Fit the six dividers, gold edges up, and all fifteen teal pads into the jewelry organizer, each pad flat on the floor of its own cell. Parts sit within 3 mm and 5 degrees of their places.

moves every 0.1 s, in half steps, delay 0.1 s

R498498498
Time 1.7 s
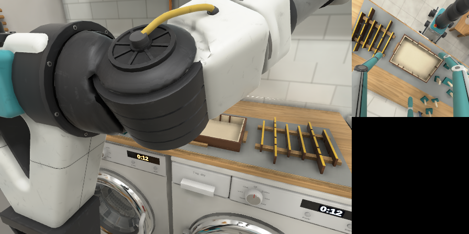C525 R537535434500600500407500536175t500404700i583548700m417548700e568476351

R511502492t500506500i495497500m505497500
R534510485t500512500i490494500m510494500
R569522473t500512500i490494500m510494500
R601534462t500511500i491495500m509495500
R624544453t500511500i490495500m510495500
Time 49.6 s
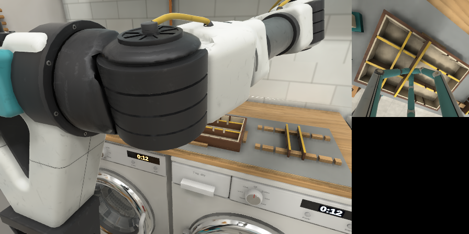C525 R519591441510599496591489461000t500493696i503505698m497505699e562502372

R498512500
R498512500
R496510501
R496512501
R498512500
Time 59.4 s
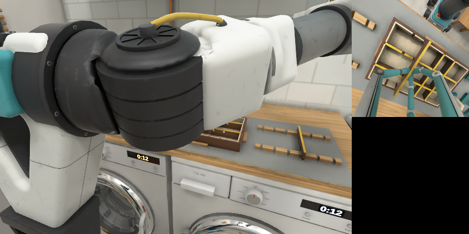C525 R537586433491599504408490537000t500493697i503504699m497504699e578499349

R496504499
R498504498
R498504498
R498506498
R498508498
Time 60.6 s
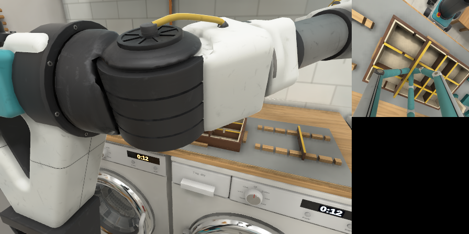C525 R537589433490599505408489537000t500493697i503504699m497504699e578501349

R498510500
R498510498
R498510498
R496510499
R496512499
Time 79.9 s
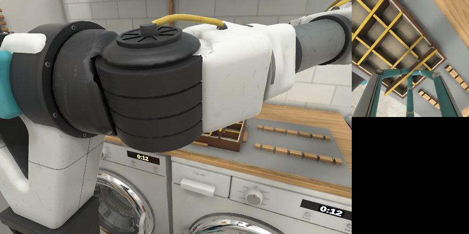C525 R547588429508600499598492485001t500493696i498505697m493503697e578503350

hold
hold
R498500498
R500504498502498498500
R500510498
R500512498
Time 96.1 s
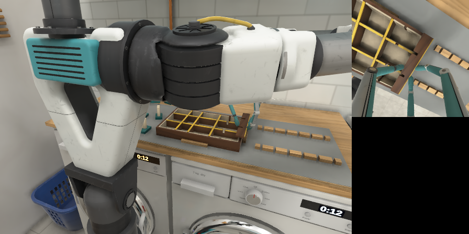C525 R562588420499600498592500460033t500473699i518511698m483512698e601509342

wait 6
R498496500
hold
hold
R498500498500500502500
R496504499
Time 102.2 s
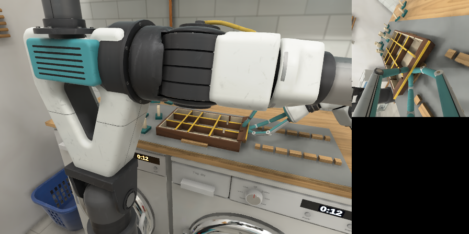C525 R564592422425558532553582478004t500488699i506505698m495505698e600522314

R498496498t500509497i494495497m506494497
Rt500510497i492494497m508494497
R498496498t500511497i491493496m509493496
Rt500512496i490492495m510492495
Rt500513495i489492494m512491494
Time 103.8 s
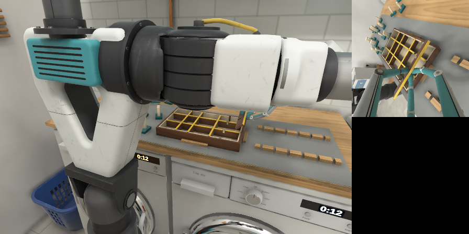C525 R559578423441577523572563471001t500491698i504504697m496504697e600518315

R419496537460502399500t500524490i474483486m526483485e497422693
R424518534462502399500t500525489i474483485m527482484e472420727
R438534528468502410500e451432720
R455542521475502427500e443450683
R473536510484502450500e452478625
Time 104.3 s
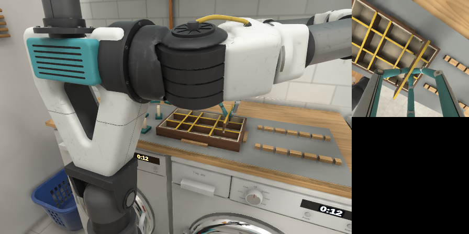C525 R548582428505600498592494462000t500491698i504504697m497504697e598503355

R488522502e473494563
R498506498497500490500e491498520
hold
hold
hold
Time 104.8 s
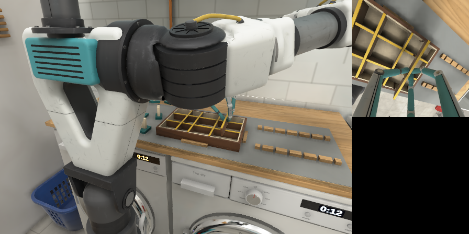C525 R547586429522597492590477463000t500491698i504504697m497504697e592499371

R498500498505500507500
R497502496509502517500
R501504496512502523500
R503504495512502524500
R502502498509500517500
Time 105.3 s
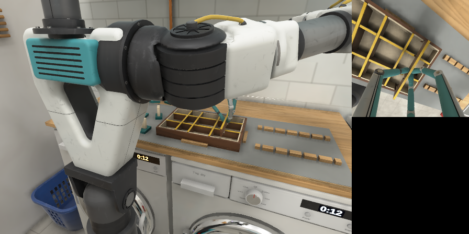C525 R547586429513599496591487461000t500491698i504504697m497504697e594501366

hold
hold
hold
hold
hold
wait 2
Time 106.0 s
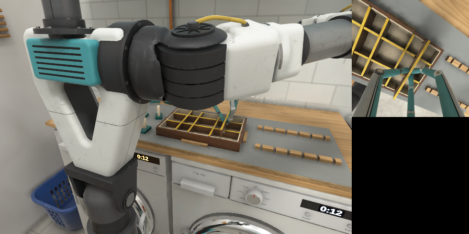C525 R547587429507600499592493461000t500491698i504504697m497504697e596503361

R498498498500502500500
hold
R498500498
R496500499498500500500
R496504501
R496506501
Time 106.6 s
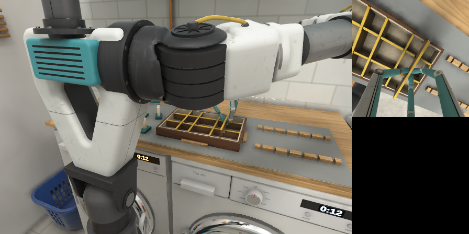C525 R547587429507600499592493460000t500491698i504504697m497504697e596504361

R498510500
R498510498
hold
R498502498
hold
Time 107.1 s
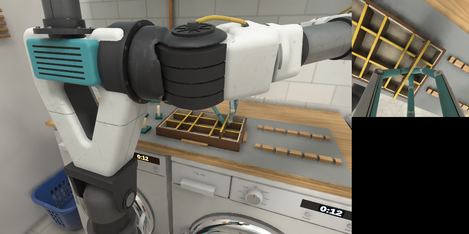C525 R547589429507600498592493460000t500491698i504504697m497504697e596505361

hold
R498500498502500500500
R498504498
R498508498
R498510500
R498510500
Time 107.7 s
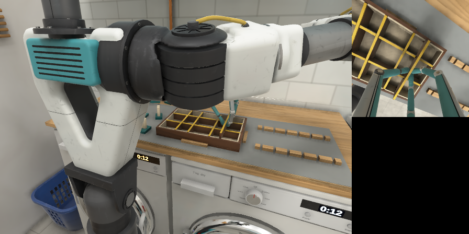C525 R547591429507600499592494460000t500491698i504504697m497504697e597505361

R498510500
R498512498
R496512499
R496512499
R496510499
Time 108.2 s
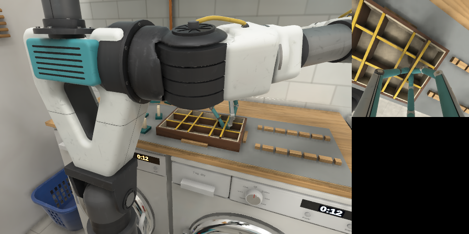C525 R547593429507600499592494460000t500491698i504504697m497504697e597506361

R498510498
R498510498
R498508500
hold
hold
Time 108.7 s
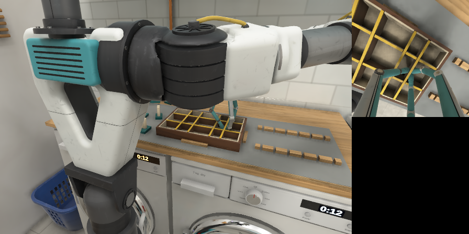C525 R547596429507600499592494460000t500491698i504504697m497504697e597507362

Rt500519493i480487490m520487490
Rt500506498i493495497m507495497
Rt500499500i501500500m499500500
Rt500499500i501500500m499500500
Rt500499500i501500500m499500500
hold
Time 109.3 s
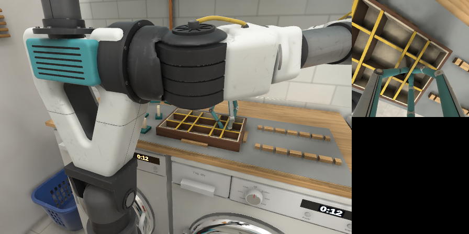C525 R547596429507600499592494460005t500489698i506506697m495506698e597508362

R498496498
R498478498
R498452498t500501499
R498414498501500504500m501499499
R498388498502500510500
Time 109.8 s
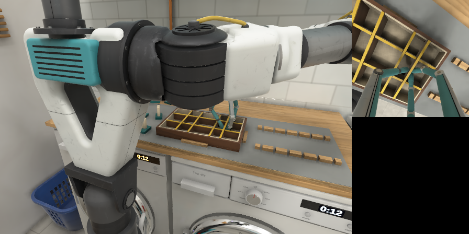C525 R547593429507600499592494460006t500488698i506506697m494506698e597507361

R498386498502500512500e505462465
R500404498502500510500
R498438498
R498468498
hold
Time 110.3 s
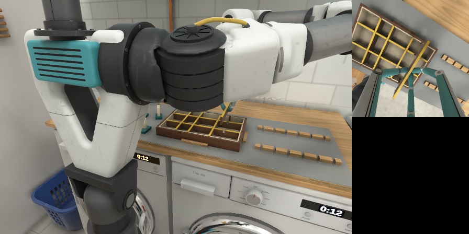C525 R547574429500600500592500460006t500488698i506506697m494506697e597500356

hold
hold
Rt500502500 B500502500
B500509500
Ri499500499 B500520500
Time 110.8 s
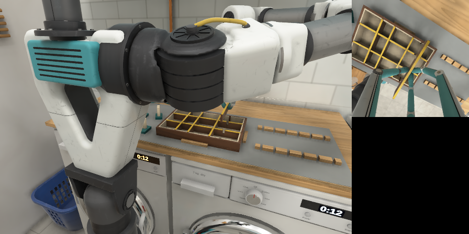C525 R547572429500600500592500460005t500489698i506506697m494506697e597499356

Rm501499499 B500532500
Ri499499499 B500542501
B500550501
B500556501
B500561500
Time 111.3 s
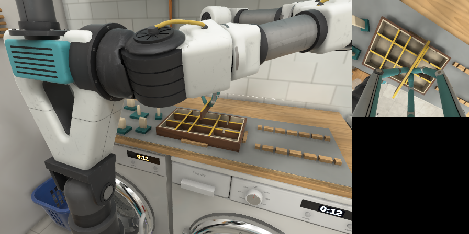C525 R528572437500600500592500460005t500489698i506506697m494506697e580499365

B500565500
Rt500501499 B499568501
R500498498 B499569501
B500568501
Ri499498500 B500566501
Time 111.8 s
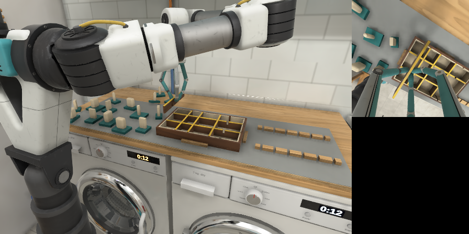C525 R495572451500600500592500461005t500489698i506506697m494506697e549499378

Rm502498500 B500562501
B500556501
B500548500
B499539500
Rt500502500m501499500 B500530501
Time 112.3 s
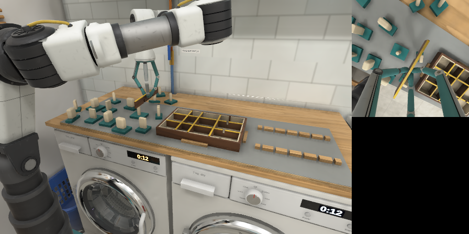C525 R467572463500600500592500461005t500488698i506505697m495505697e520500389

Ri498499499 B500520501
B500509500
hold
hold
Rm501499499
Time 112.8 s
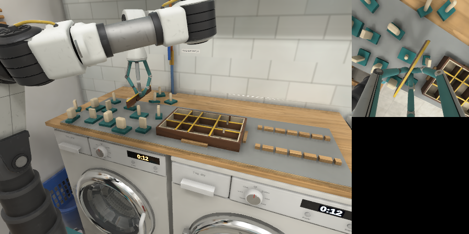C525 R460572466500600500592500461005t500488698i506505697m494505698e512500392

hold
Rt500502499
Ri499499499m502499499
hold
hold
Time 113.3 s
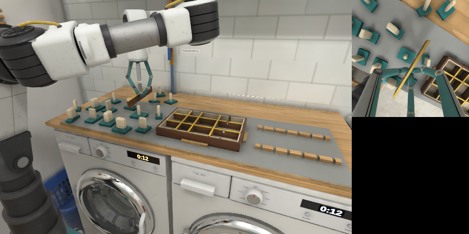C525 R461572466500600500592500461005t500489698i506505697m495505697e512499393

hold
R513498504500516500500t500500499i500501500m500500499
R528498510500536500500t500492500i509505501m490504500
R545498513500562500500t500488501i512506502m485506501
R553498516500580500500t500490502i511504502m487505502
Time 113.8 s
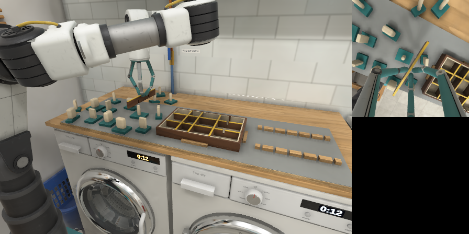C525 R463572467500600500587500450016t500484697i511508697m489508697e512500393

R555500516500594500500t500496502m494502502
R553506516500600500500e504502485
R549518517500600500500e502502490
R543528514500594498500
R528538510500576498500
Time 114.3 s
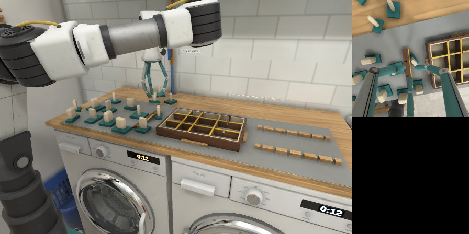C525 R475574470499600500536500407032t500477700i519511699m480511699e513500390

R515540506502556498500
R504528501502532500500
R500514500
hold
hold
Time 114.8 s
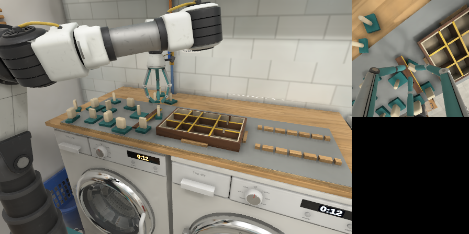C525 R478581472500600500505500400032t500477700i519511699m480511699e513503390

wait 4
R496496499
hold
hold
R496510499
R496524499498500498500
R496538499
R496542499t500503500i499499501m502499500
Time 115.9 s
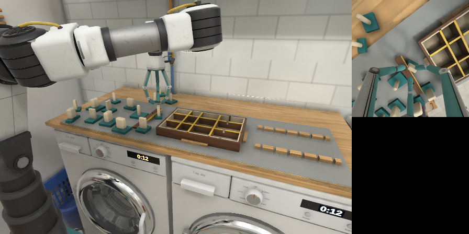C525 R478583471500600500505500400032t500477700i519511699m480511699e513503390

R498534498t500506500i497498501m504498500
R498524498i496498500m504498500
Rt500506500i495497500m504498500
Rt500506500i495497500m504498500
Rt500506500i496497500m504498500
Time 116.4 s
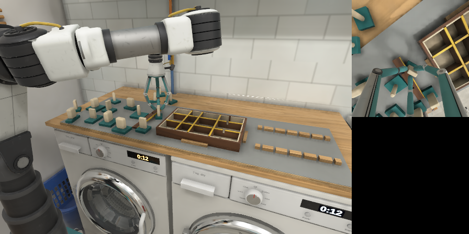C525 R478590471500600499505499400019t500485700i514508700m485509699e513506391

Rt500506500i495497500m504498500
Rt500502500i495497500m504498500
Rt500502499i498499499m501500500
Rt500507498i493496497m506497498
Rt500511496i487493494m512493495
R498488498t500514495i483490493m516491493
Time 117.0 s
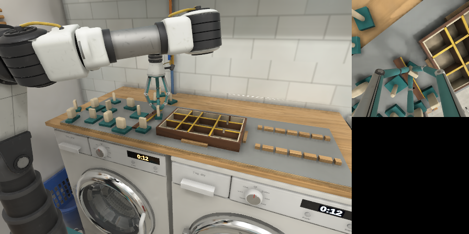C525 R478589471500600499505499400012t500490700i511506700m488507700e513506391

R498468498t500512495
R509440495500502500500
R530416487500508500500t500507497i489493495m510494496
R565414478500514500500t500507498e507476450
R602426466500520500500
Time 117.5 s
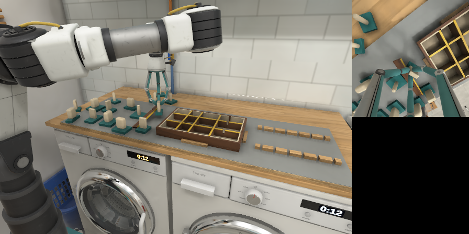C525 R480582471500600499504499400009t500492699i510506699m489507699e513504389

R629452458498524500500
R643474454498526500500
R647488453498528500500
R648494451498530498500
R648496451498530498500e504512457
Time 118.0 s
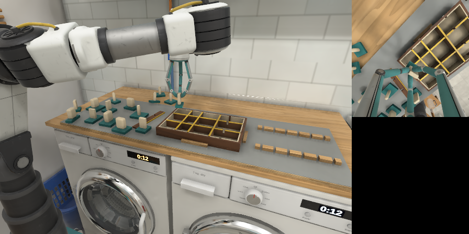C525 R506572463499600499487499401009t500491699i510506699m489506699e515503375

R648498451496528499500e501504467
R647500453498526498500
R645504453498524498500
R621516459498520498500t500509497i487493495m513494495
R583534471t500510496i485493494m514493494
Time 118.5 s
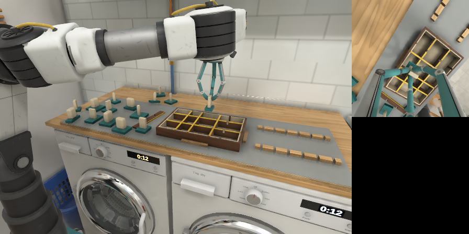C525 R537573453498600497467497406009t500491699i510506699m489506699e516505368

R542536483500508498500t500511496i484492494m516492494
R515526494t500507498i488494496m511495496
hold
hold
Ri488494495
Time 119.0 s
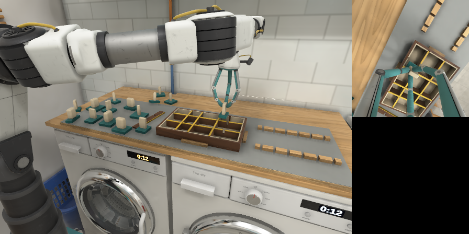C525 R549579449498600497461496408009t500491699i510506700m489507699e516507368

R496496499
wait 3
R496496499
hold
hold
R498496500502498500500
R503498504504496499500
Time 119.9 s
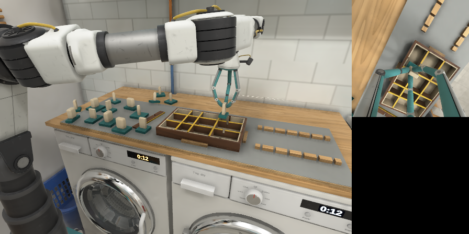C525 R549578449499600497461496408009t500491699i510506699m489507699e516507368

R503502504504494501500
R503506504
R498508500
R498506500
R496506499
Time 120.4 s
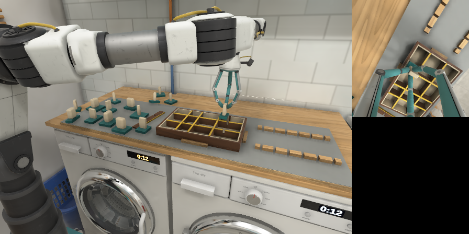C525 R550580450498600499464498407009t500491699i510506699m489507699e516508368

R498508498
R496510499
R496512499
R496512499
R498512498
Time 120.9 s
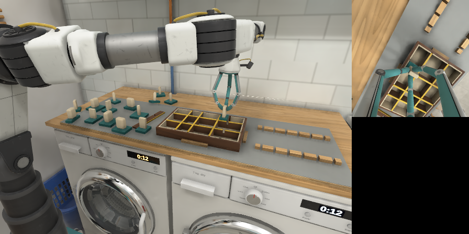C525 R549582450498600499464498407009t500491699i510506699m489507699e516508368

R498512498
R498512498
R496510499
R496510499
R496512499
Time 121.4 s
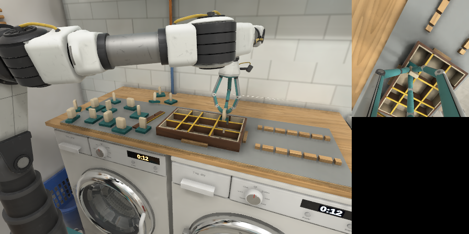C525 R550586450498600499464498407009t500491699i510506699m489507699e516509368

R496512499
R496510501
hold
hold
hold
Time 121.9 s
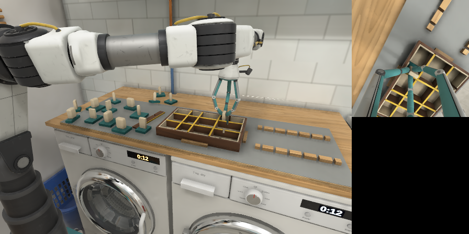C525 R549588450498600499464498407009t500491699i510506699m489507699e516510368

R498496498
R497498496500502498500
R499500496
hold
Ri487495495
R498502498
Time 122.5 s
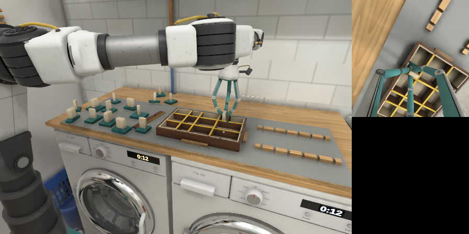C525 R550588450499600499463498407009t500491699i510506699m489507699e516510368

Rt500508497i486494494m513494495
R498496498t500510497i484492494m516493494
R498496498t500510496i483492493m517493493
hold
hold
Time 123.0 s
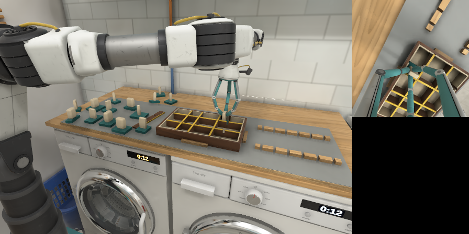C525 R550588450499600498463498407009t500492699i510506699m489507699e516510368

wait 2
Rt500508498i485493495m514493495
Rt500503499i494497498m506497498
Rt500499500i501500500m500501500
Ri501501500m499501500
Rt500499500i501501500m499501500
Rt500498500i501501500m498501500
Rt500495500i503502500m496502500
Rt500493500i504502500m495502500
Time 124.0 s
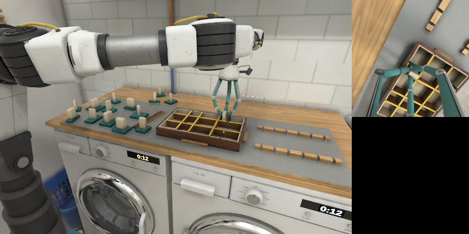C525 R550588450499600498463498407014t500489699i512507700m487508699e516510368

Rt500494500m497501500
Rm500500501
R496496499m501499500
R496476499t500499500
R494452499t500498501i502501500m499501500
